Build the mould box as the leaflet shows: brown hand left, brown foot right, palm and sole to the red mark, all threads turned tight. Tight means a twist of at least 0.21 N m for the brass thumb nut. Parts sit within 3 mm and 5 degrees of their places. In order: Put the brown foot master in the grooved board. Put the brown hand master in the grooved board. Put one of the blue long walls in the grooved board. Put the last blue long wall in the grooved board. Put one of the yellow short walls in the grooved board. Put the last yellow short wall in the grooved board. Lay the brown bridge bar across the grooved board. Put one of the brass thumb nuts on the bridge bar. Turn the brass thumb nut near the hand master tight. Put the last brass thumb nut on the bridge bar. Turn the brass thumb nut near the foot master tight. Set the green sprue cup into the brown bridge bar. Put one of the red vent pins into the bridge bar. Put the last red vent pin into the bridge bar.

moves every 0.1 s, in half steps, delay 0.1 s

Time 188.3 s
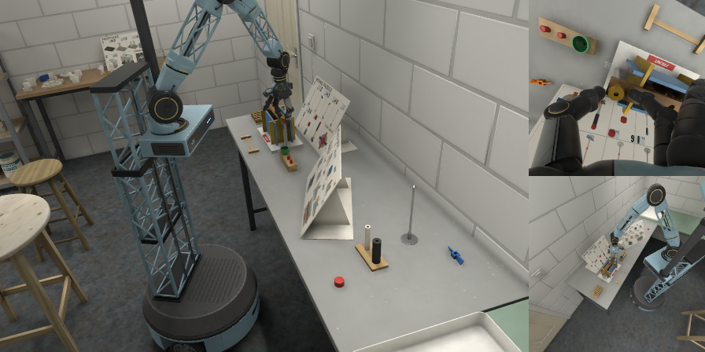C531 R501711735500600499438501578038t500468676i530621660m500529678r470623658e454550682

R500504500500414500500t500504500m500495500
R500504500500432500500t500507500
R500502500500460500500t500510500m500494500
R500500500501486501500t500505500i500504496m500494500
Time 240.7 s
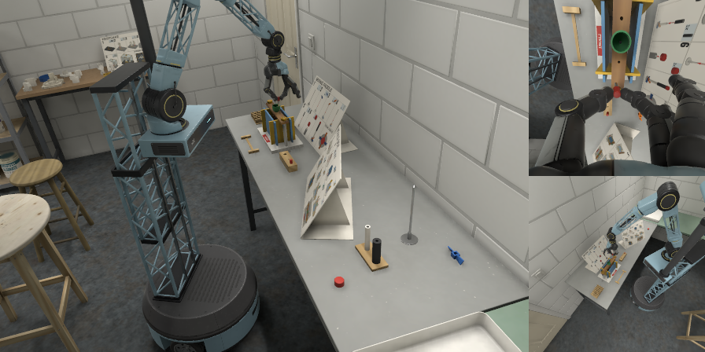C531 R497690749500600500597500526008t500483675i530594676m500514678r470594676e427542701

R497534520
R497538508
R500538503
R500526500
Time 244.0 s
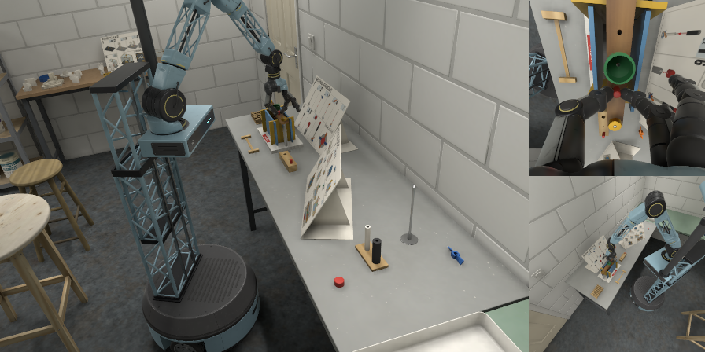C531 R496712755504600502597496526008t500483675i530594676m500514678r470594676e435551712

Rt500507498m500488496
R500498500t500502499m500497499
Rt500499500m500501500
hold
Rt500499500
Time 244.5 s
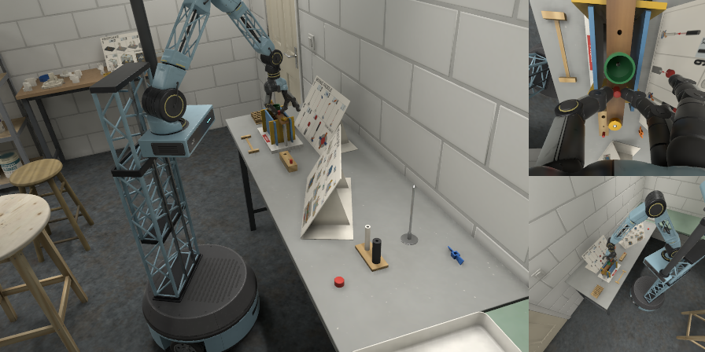C531 R496711755504600502597496526010t500482676i530594676m500516678r470594676e435551712

Rt500499500m500500499
Rt500496500i500504498m500504500r500504498
Rt500492500i500513493m500508500r500513493
Ri500517491r500517491
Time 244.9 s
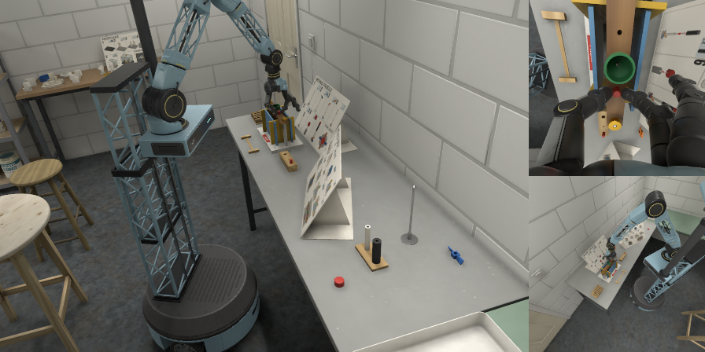C531 R496711755504600502597496526014t500480676i530595676m500517678r470595676e435551712

Rt500496500i500521488m500504500r500520488
R501496499t500499500i500513491m500501500
R501474499t500499500i500512491m500501500r500511492
R500452497r500508494
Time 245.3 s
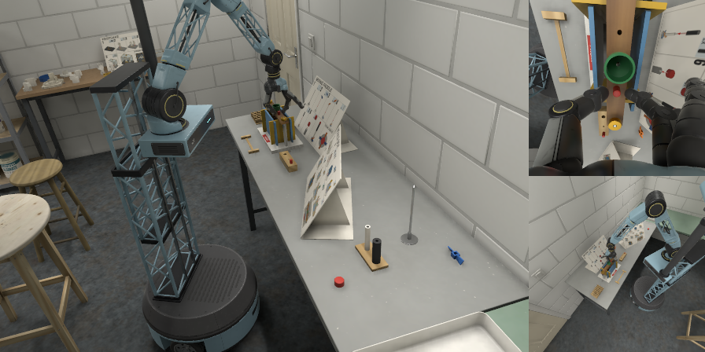C531 R496711755504600502597496526026t500474676i530617664m500524678r470616664e435551712

R500454492i500506495r500506495
R502468482
R506476458499500501500
R509476432r500501499
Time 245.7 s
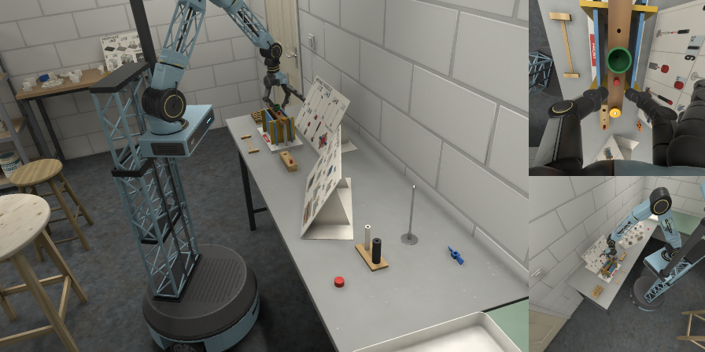C531 R496703753504600502597496526028t500473676i530624658m500525678r470624658e431547707

R509486401
R514498380499500501500
R517512374
R515522373499500504500
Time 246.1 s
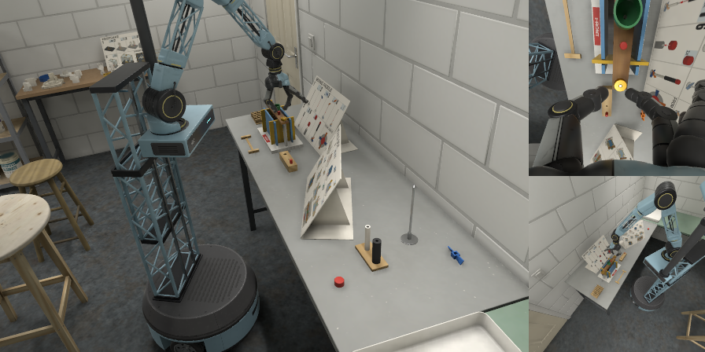C531 R498700733503600502597496526028t500473676i530624657m500525678r470624657e431542696

R515534373e534502461
R517542377e540508466
R515552384497500500500e551516464
R512562390e561526462
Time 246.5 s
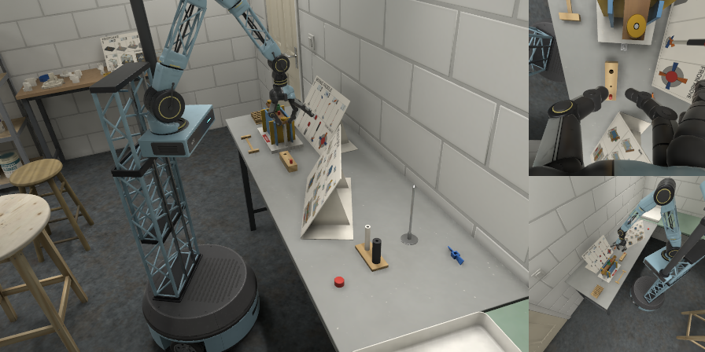C531 R502707705501600502596498526028t500473676i530624657m500525678r470624657e439542686

R511572405499500501500e568536470
R509576427e570542477
R505564456e557538486
R502548479e540530495
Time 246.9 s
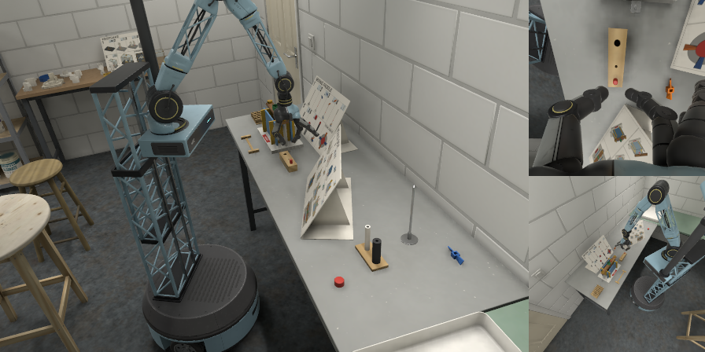C531 R504722685500600501596500526028t500473676i530624657m500525678r470624657e454549678

R499534493e530524502
R500528497e523520503
R500518500e514512503
Re504504501
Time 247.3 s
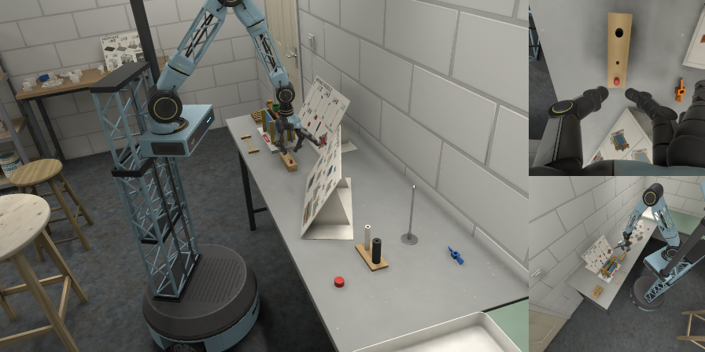C531 R505731682500600500596500526028t500473676i530624657m500525678r470624657e461554678

hold
R499498499499500501500
hold
R500500500
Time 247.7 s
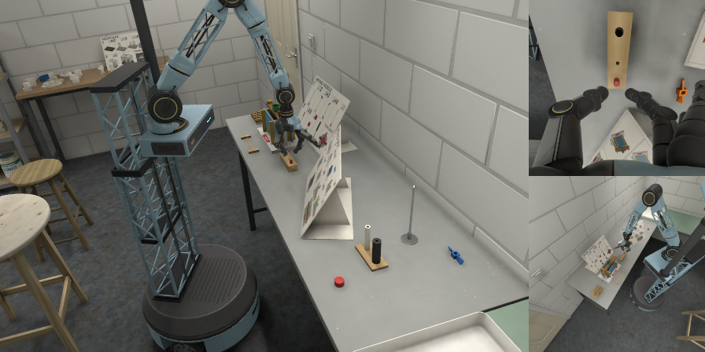C531 R505731682500600500596500526028t500473676i530624657m500525678r470624657e461555678

hold
hold
R500520500
R500538500501502499500
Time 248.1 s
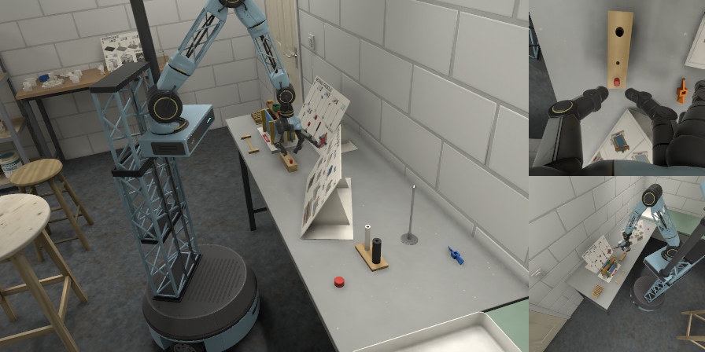C531 R505732682500600500596500526028t500473676i530624657m500525678r470624657e462555679

R500540500
R497532500t500502500m500498500
R497526500t500505500m500495500
R500524500m500495500
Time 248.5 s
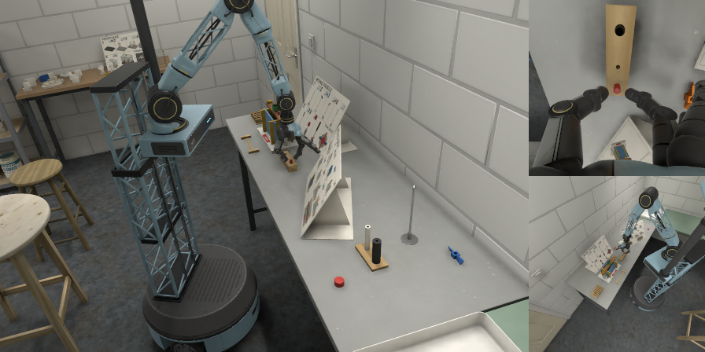C531 R504740682500600500597500526026t500474676i530624657m500524678r470624657e468561679

R500516500t500505500m500495500
Rt500505500m500495500
R499500499t500505500m500495500
Rt500505500m500495500
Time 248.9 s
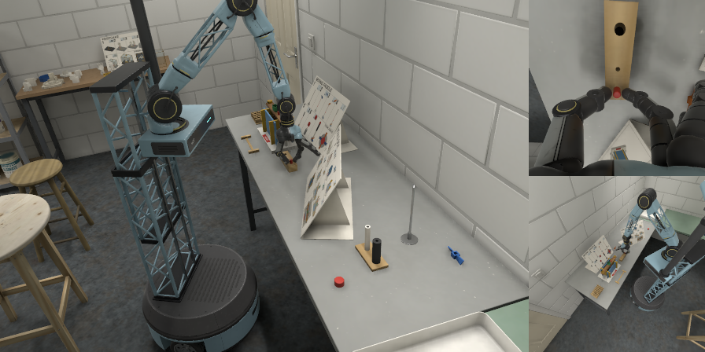C531 R504743682500600500597500526014t500480676i530624657m500518678r470624657e470563679

Rt500505500m500494500
Rt500503499i500499501m500495498r500499501
Rt500505498i500495504m500491496r500495504
Rt500506497i500493506m500490495r500493506
Rt500509497i500492506m500487495r500492506
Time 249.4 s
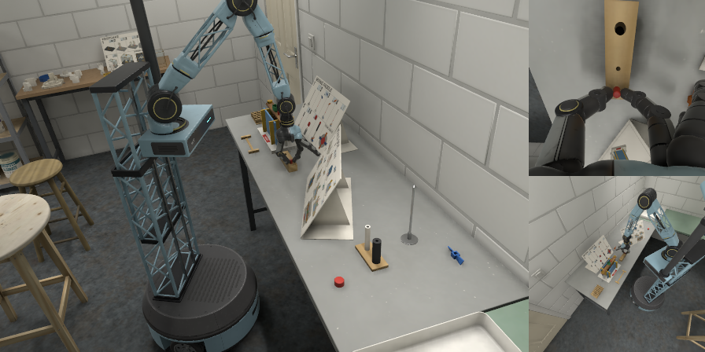C531 R504743682500600500597500525010t500482676i530623658m500515678r470623658e470563679

Rt500510497i500492506m500486495r500492506
Ri500492506m500485494r500492506
Rt500510496i500492505m500484493r500492505
Rt500511496i500492505m500482493r500492505
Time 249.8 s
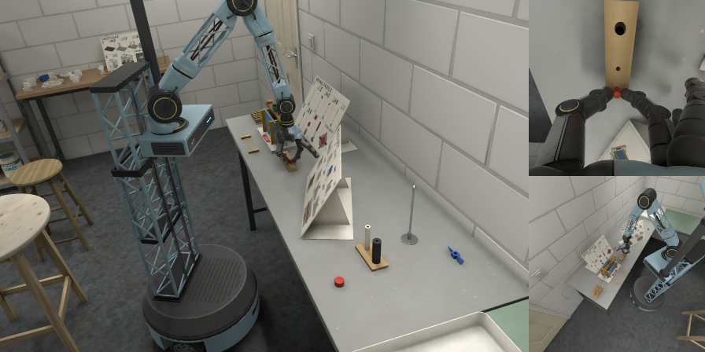C531 R504743682500600500597500526009t500483676i530613666m500515678r470613666e470563679

Ri500492505m500481492r500492505
Rt500512495i500492504r500492504
R500498500i500492504r500492504
R500486500i500492504r500492504
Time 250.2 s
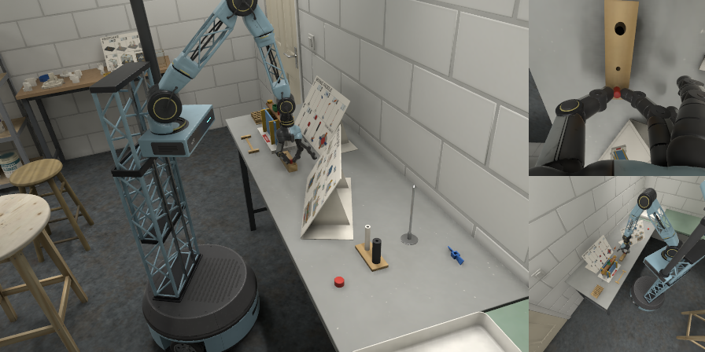C531 R504743682500600500597500526008t500483676i530604672m500515678r470604672e470563679

R500474500
R500468500
R500466500
R500458500
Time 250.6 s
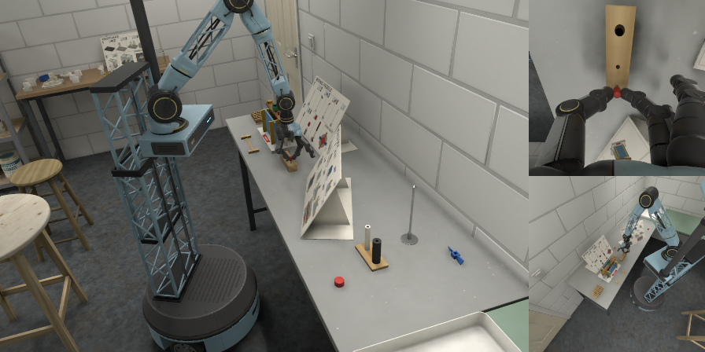C531 R504738682500600500597499526008t500483676i530596675m500515678r470596675e467560678

R499452501i500499501r500499501
R500454506
R498458516
R495448535
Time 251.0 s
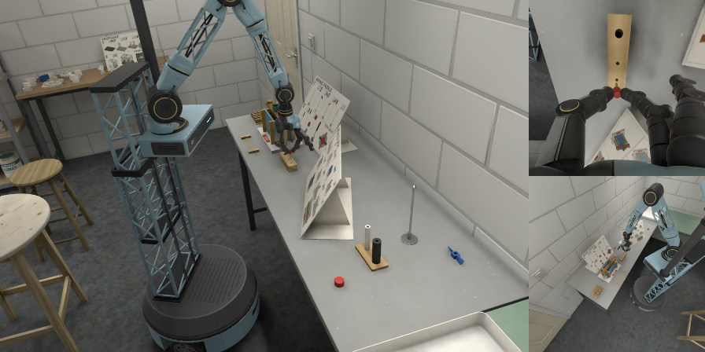C531 R504729683501600501597499525008t500483676i530595676m500515678r470595676e459553678

R490430555
R487420578
R486420592
R486424600
